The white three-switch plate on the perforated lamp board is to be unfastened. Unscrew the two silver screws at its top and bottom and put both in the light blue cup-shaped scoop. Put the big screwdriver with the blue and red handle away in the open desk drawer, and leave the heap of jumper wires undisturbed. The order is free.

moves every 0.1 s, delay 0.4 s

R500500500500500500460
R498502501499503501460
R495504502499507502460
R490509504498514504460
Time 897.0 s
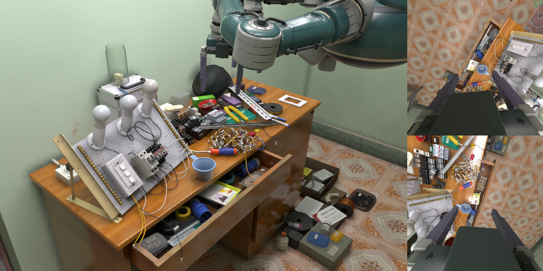C531 R537608544495600494585501447080e589554572 L513600482497600504401496510080e526551427

R484513506497522506464
R480516507495528508500
R478518508495531509500
R477518509495531509500
R477518510495531509500
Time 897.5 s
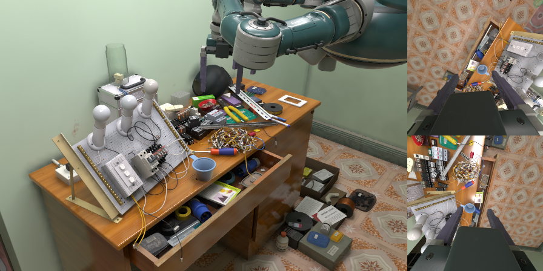C531 R534610546490599492577503436054e590555573 L513600482497600504401496510080e526551427

R478517509495530509500
R479517509495530509500
R483514508496525508500
R488510506498517505500
R493505503499510503500
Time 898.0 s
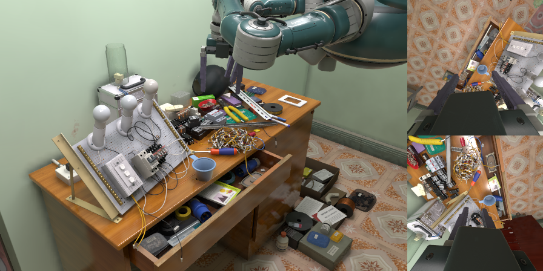C531 R522619550471596494531504405032e592561573 L513600482497600504401496510080e526551427

hold
hold
R500500500
R500502500 L500501500
R500505500e500506500 L500505500e500505500
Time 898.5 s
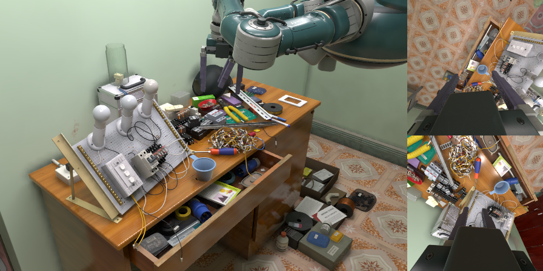C531 R516625553461592501498500400032e591566571 L513600482497600504401496510080e526551427

R500510500e500512500 L500510500e500511500
R500515500e500517500 L500515500e500517500
R500520500e500520500 L500520500e500520500
R500524500e500523500 L500525500e500522500
R500528500e501526499 L500528500e501524499
R500527500e501525499 L500527500e501524499
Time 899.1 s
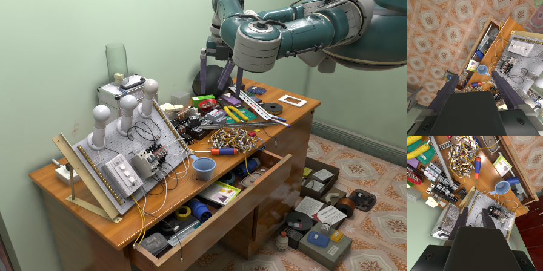C531 R516627553461592501498500400032e591569571 L513602482497600504401496510080e526553427

R500524500e500522500 L500524500e500522500
R500522500e500522501 L500522500e500522500
R500523500e500523500 L500523500e500523500
R500522500e500522500 L500522500e500522500
R500522500e500522500 L500521500e500522500
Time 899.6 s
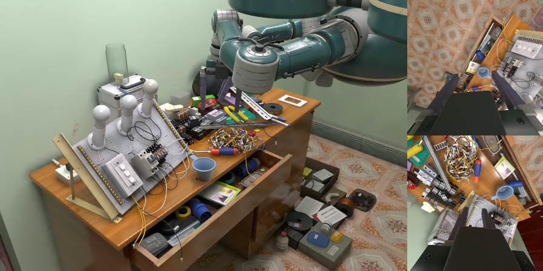C531 R516640553461592501498500400032e592581570 L513615482497600504401497510080e527564426

R500522500e500523500 L500522500e500523500
R500521500e500522500 L500522500e500522500
R500521501e500522500 L500522500e500522500
R500522501e500522500 L500522500e500522500
R500521500e500521500 L500521500e500521500
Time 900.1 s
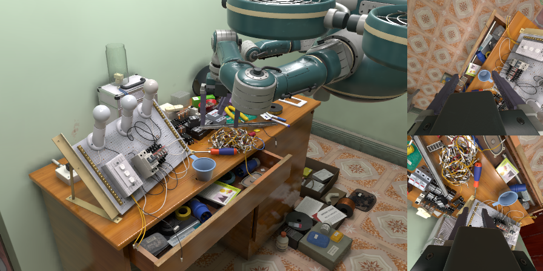C531 R516651553461592501498500400032e591592570 L513626482497600504401496510080e527576426

R500521500e500520500 L500520500e500521500
R500521500e500520500 L500520500e500521500
R500521500e500521500 L500521500e500520500
R500520500e500521500 L500521500e500520500
R500520500e500521500 L500520500e500521500
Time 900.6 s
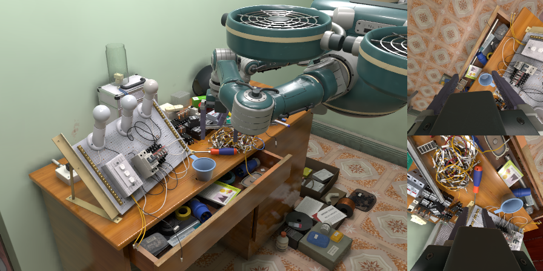C531 R516663553461592501498500400032e592604570 L513638482497600504401497510080e527587426

R500519500e500520501 L501520500e500521500
R500521500e500521501 L500520500e500522500
R500519500e500521501 L500519500e500523500
R500516500e500519501 L500516500e499521501
R500511500e500513501 L500511500e499515501
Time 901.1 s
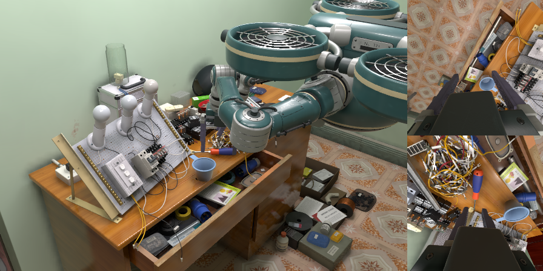C531 R516673553461592501498500400032e592614570 L513649482497600504401497510080e527598426

L499505500
hold
R500501500 L500501500
hold
hold
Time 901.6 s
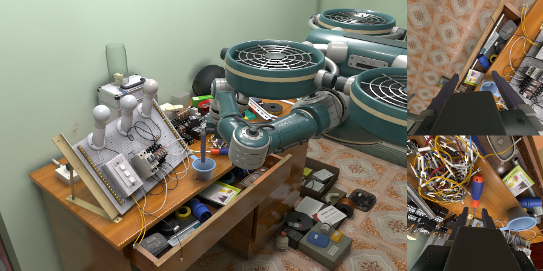C531 R516682553461592501498500400032e591624571 L513657482497600504401496510080e526608427

hold
R498503500
R496507499
R494513499
R492518499
R491520500
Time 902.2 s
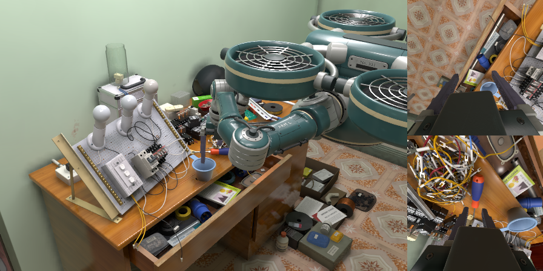C531 R516683553461592501498500400032e591624571 L513658482497600504401496510080e526608427

R491519500
R493516500
R495512500
R497508500
R498505500
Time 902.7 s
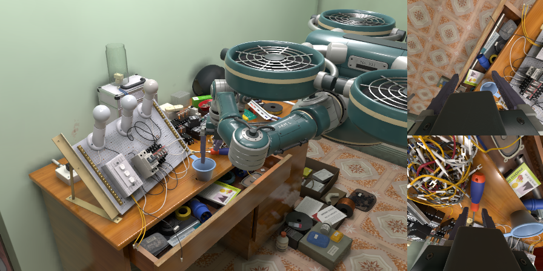C531 R512689553461592501498500400032e589627565 L513658482497600504401496510080e526608427

hold
hold
hold
R500500501500500500468
hold
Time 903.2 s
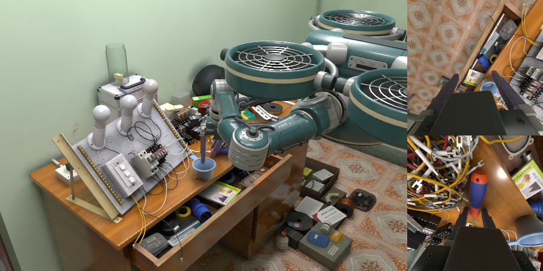C531 R510695553461592501499500400032e587628560 L513658482497600504401496510080e526608427

hold
hold
hold
hold
hold
hold
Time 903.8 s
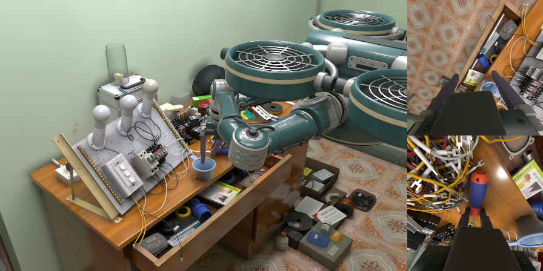C531 R510695553461592501499500400022e587628560 L513658482497600504401496510080e526608427

R500499499
R500498497
R501495496
R501492496
R502484497
R502476497
R504468498
R505464499
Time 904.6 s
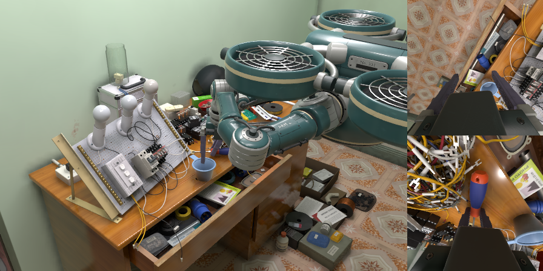C531 R510694552461592501499500400021e587628560 L513658482497600504401496510080e526608427

R504469500
R503478500
R501489499
R500496500
hold
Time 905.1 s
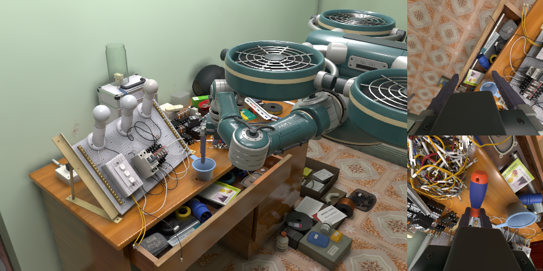C531 R512679551461592501499500400021e588623566 L513658482497600504401497510080e526608427

hold
hold
R500497500e501498501 L500497500e500497500
R500492500e501493501 L500492500e500492500
R500486500e501487500 L500486500e500487500
R500481500e501482500 L500481500e500482500
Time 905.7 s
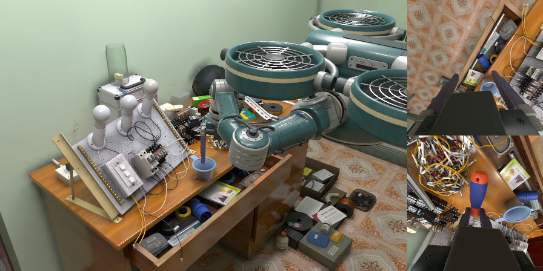C531 R512675551461592501499500400021e588620568 L513658482497600504401496510080e526608427

R500500500e500498500 L500500500e500497499
Re500509500 Le500508500
hold
hold
hold
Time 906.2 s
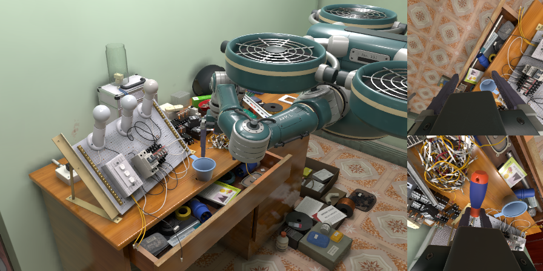C531 R512669551461592501499500400021e588615568 L513652482497600504401496510080e526604427

L499500501501499500464
R501501499497504500500 L499501506503497499500
R502501497494508501500 L498502513507493498500
R503503495490514501500 L496503523512488496500
R504504492486519501500 L495504532517483494500
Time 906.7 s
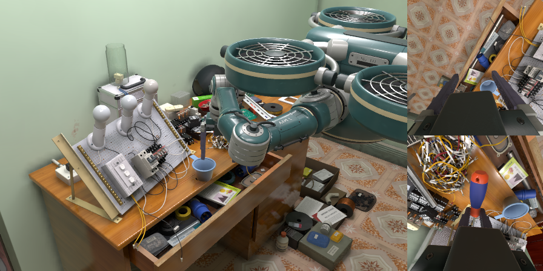C531 R512672551461592501499500400021e588617568 L513654482497600504401496510080e526606427

R504504491482523502500 L494504539521480493500
R503504493481524502500 L493504541523479493500
R501504494481524502500 L491504541523478493500
R498504494481525501500 L490503541523477493500
R496503496481525501500 L490503541523477493500
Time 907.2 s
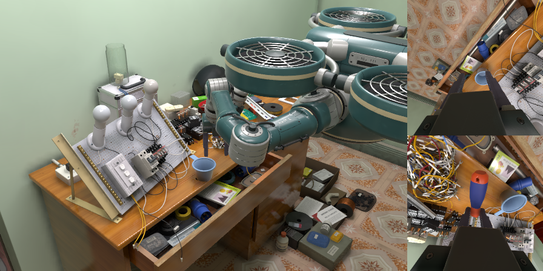C531 R513673548459591494476483404021e590620570 L511656493501597523401504490045e526606427

R494502497481525502500 L490503541524478493500
R493502499481525502500 L490502539523479493500
R491502500481526502500 L491501536521480494500
R488501501481526502500 L494500527516485495500
R486500502481525502500 L497500518511490497500
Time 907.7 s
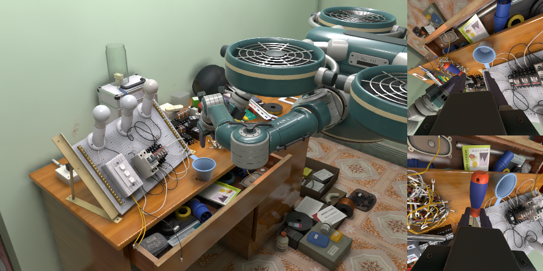C531 R513675546451585484441453435021e595627572 L507658514497580559413527459044e527608426

R484500503481525502500 L497500509506495499500
R483500505481525502500
R482500506482524502500
R482500506484522502500
R486500505487517502500
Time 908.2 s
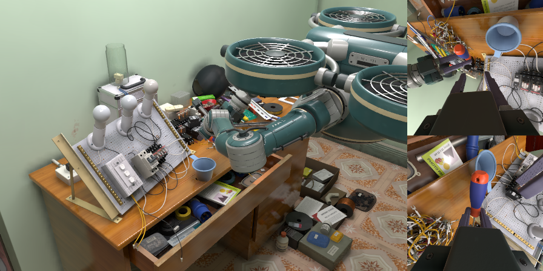C531 R507676546439577481424437486021e597634571 L503659529485562577429548448044e525612429

R491499504492511501500
R495499502496506501500
hold
hold
hold
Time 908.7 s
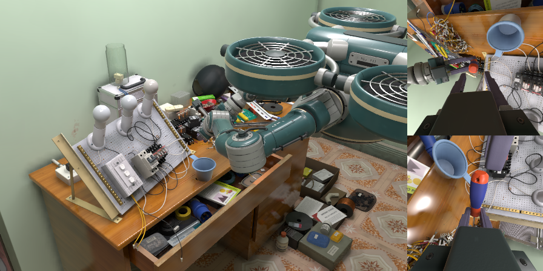C531 R499676549430570484429437532021e596637566 L503659529484561578429548448044e525613429

hold
R500497500e500496500 L500497500e500497500
R500492500e500491500 L500492500e500492500
R500486500e500485500 L500486500e500486500
R500480500e500480500 L500481500e500481500
R500475500e499476500 L500476500e500476500
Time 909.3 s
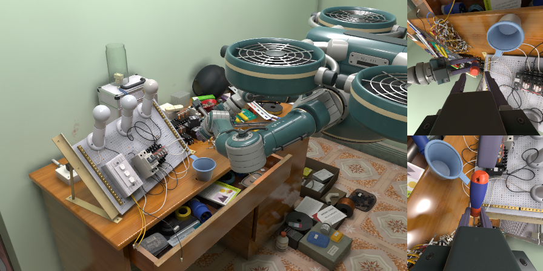C531 R498676549429569486431437535021e596637565 L503658529484561578429548448044e525613429

R500471500e499474501 L500471500e500474500
R500472500e499475501 L500472500e500475500
R500474500e499476501 L500474500e500476500
R500477500e499477500 L500477500e500477500
R500477500e500477500 L500478500e500478500
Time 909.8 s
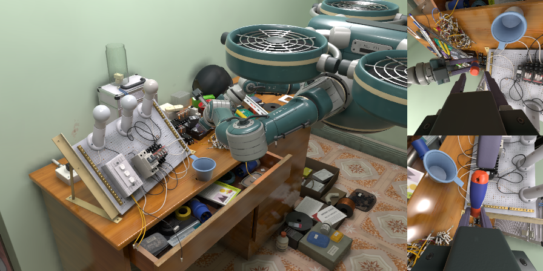C531 R498666549429569486431437535021e596629565 L503649529484561578429548448044e525605429

R500477500e500477500 L500478500e500477500
R500478500e500478500 L500478500e500478500
R500478500e500478500 L500477500e500477500
R500478500e500478500 L500478500e500478500
R500478500e500478500 L500478500e500478500
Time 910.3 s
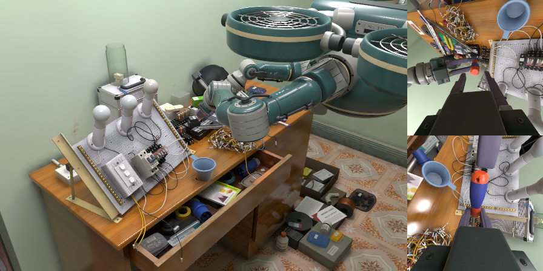C531 R498653549429569486431437535021e595616565 L503636529484561578429548448044e525592429

R500479500e500478500 L500479500e500478500
R500478500e500478500 L500478500e500478500
R500478500e500478500 L500478500e500478500
R500478500e500478500 L500479500e500478500
R500481500e500479499 L500481500e500479501
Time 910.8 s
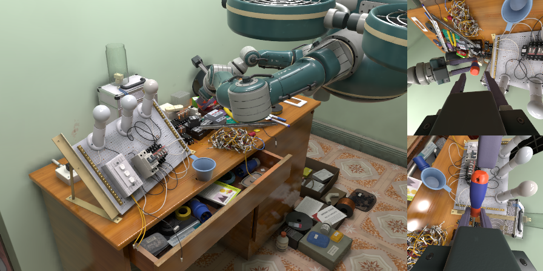C531 R498641549429569486431437535021e596605565 L503624529484561578429548448044e525581429

R500486500e500481498 L500485500e500481501
R500492500 L500492500e500489500
Le500496500
hold
hold
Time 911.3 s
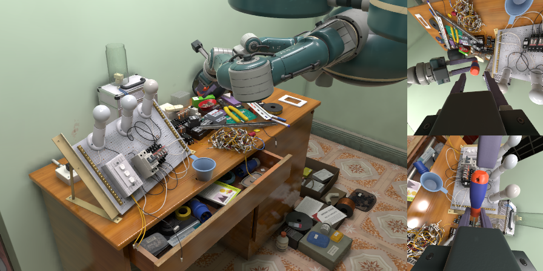C531 R498631549429569486431437535021e596593565 L503613529484561578429548448044e525569429

hold
L499502503
L499505506
L498510512
L497514518501499500500
L496518523
L496519523
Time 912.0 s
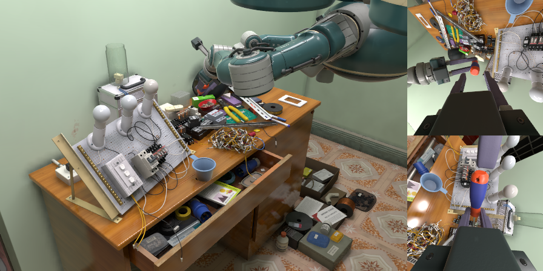C531 R498630549429569486431437535021e596590565 L503612529484561578429548448044e525567429

L495517521
L496514518
L497509512
L498505507
hold
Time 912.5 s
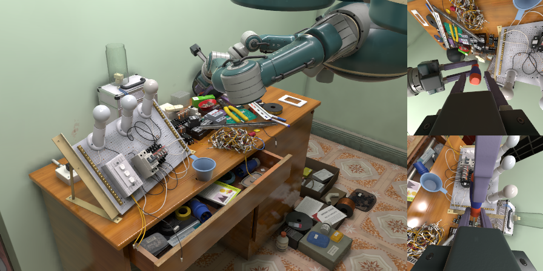C531 R498630549429569486431437535021e596590565 L502620539484560578430549448044e522575438

hold
hold
L500499500500500500460
L500500500500500500460
L500500500500500500460
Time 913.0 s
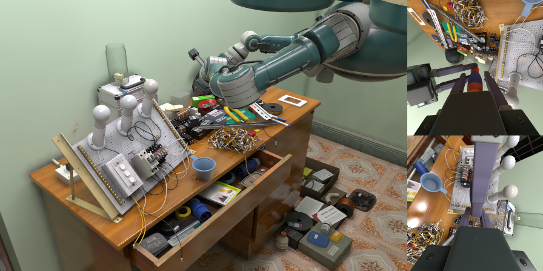C531 R498630549429569486431437535021e596590565 L500625544484560578430549448044e521580444

hold
L500499500500500500462
hold
hold
hold
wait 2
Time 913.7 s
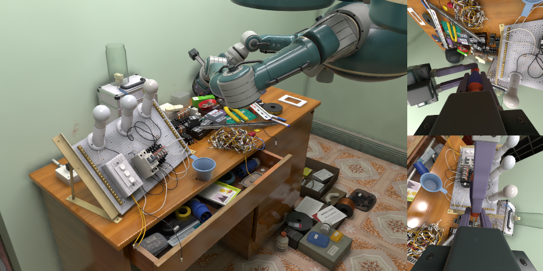C531 R498630549429569485431437535022e596590565 L500625544484560578430549448026e521580444

hold
hold
hold
R500500500500500500521
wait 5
R503497501
R508492502
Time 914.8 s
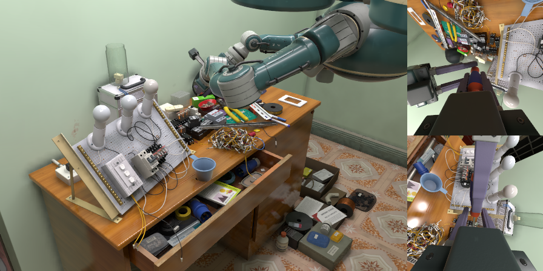C531 R498630549429569485431437535035e596590565 L500624544484560578430549448025e521580444

R515485504
R522478505
R524477505
R519481504
R512488502
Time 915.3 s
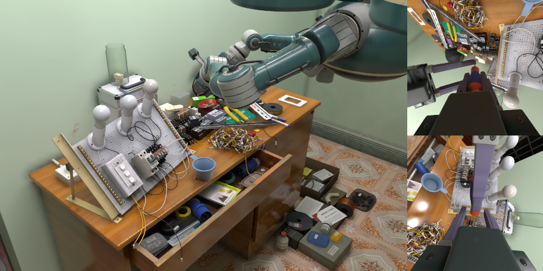C531 R500628550429569486431437535042e597591566 L500624544484560578430549448025e521580444

hold
R501499501
hold
hold
R500500500
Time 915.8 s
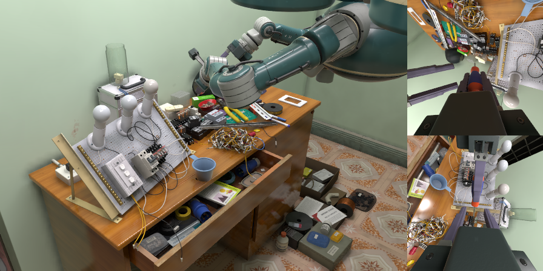C531 R509619552429569486431437535042e604592574 L500624544484560578430549448025e521580444

hold
Le502505500
Le505511500
Le507516500
Le508517501
Le510519502
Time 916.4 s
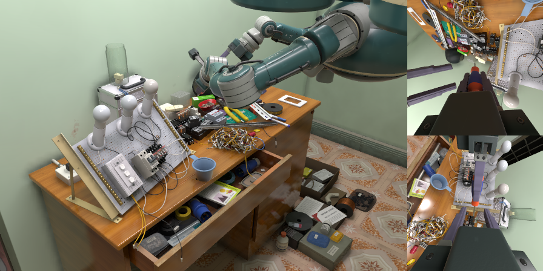C531 R510618552429569486431437535042e604592574 L500624544484560578430549448025e521580444

Le511520503
Le512521505
Le513522507
Le514522509
L500500501e516523511
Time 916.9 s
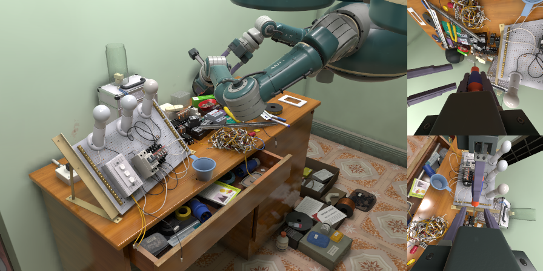C531 R510618552429569486431437535042e604592574 L500624544484560578430549448025e525587444

Le516522513
Le517521515
L498499497499500501500e515516512
L495498491498500502500e507506502
L491496483496500505500
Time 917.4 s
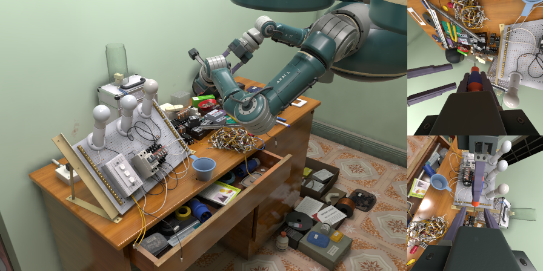C531 R510618552429569486431437535042e604592574 L500624544484560578430549448025e532598447

L485493472493499508500
L480492464491499510500
L476493458490499512500
L475496455490499513500
L475499454489499513500
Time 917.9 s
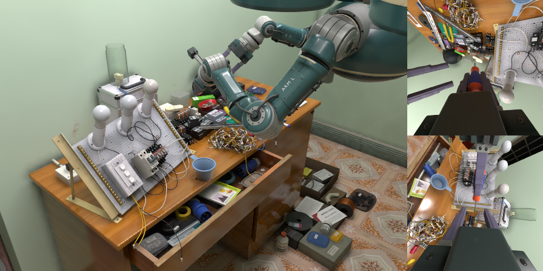C531 R510618552429569485431437535042e604592574 L498623539481562576428543446025e537604450

L475502454489499513500
L475505455489499513500
L475508455489499513500
L475511456489499513500
L476514456490498513500
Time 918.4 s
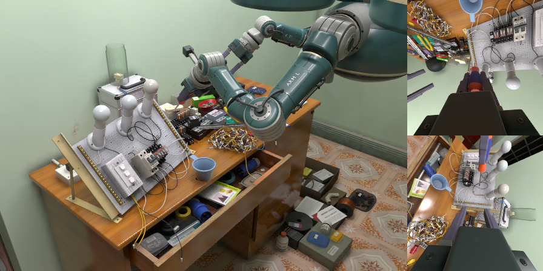C531 R510618552429569485431437535042e604592574 L485621517465569563422516439025e536595436

L477517457490498512500
L478519458490498512500
L478521460491499512500
L479522464491499510500
L480521473493499508500
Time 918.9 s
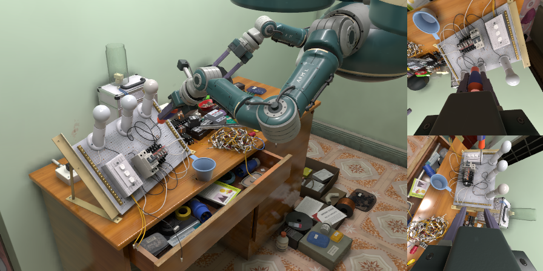C531 R510618552429569485431437535042e604592574 L472627494447569550423486438025e541589424

L482519484495499506500
L485516494
L488512501499500501500
L491508503499500501500
L495505503
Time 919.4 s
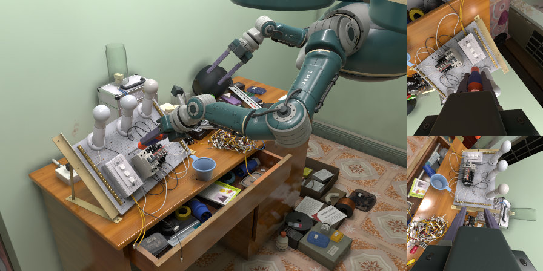C531 R510618552429569486431437535042e604592574 L461637477435565539428464440025e545590421

hold
hold
hold
L500500501484516509500
L499500501468533518500
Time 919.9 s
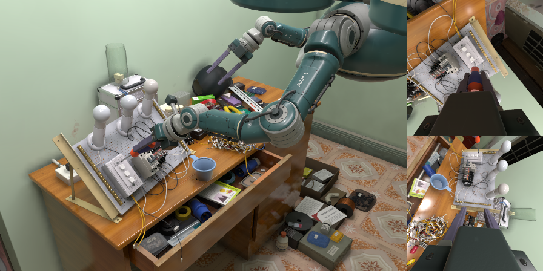C531 R510618552429569486431437535042e604592574 L456642477433564538429461441025e543593425

L499500500460540522500
L499500500459541523500
L499500501459541523500
L499500500459541523500
L499500500459541523500
L499500500462538521500
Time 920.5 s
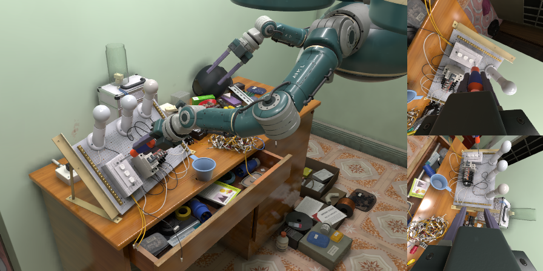C531 R510618552429569485431437535042e604592574 L456643477434564539427432488025e538585423

L499500500476524513500
L500500500490509505500
hold
L500500500500500500500
hold
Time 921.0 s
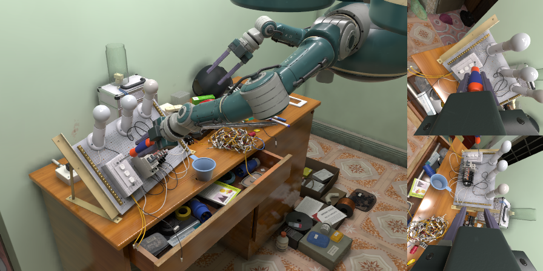C531 R510618552429569486431437535042e604592574 L456643478435565540483437576025e532575424

hold
L499500501488512507500
L498500501475525514500
L498500501469531517500
L499501500469531517500
